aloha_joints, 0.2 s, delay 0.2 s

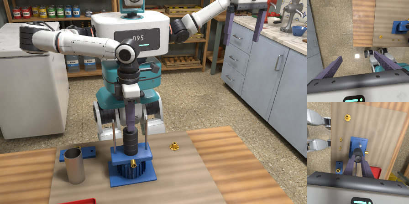R joints 110 31 -103 92 -73 87 -23, 482 -140 229, 0 0 -100, 99 -15 0, 24. L joints 155 54 -123 90 -54 113 -147, 380 347 448, 0 0 -100, 0 -100 0, 128. Torso joints 342. Base. Camera 1165 -334 732, -80 32 -50, 36 93 2
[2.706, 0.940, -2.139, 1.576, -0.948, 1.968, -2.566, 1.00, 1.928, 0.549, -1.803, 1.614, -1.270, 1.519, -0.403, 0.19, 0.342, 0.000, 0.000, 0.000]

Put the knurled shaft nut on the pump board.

[2.706, 0.940, -2.139, 1.576, -0.948, 1.969, -2.566, 1.00, 1.924, 0.550, -1.789, 1.612, -1.273, 1.532, -0.506, 0.00, 0.342, 0.000, 0.000, 0.000]
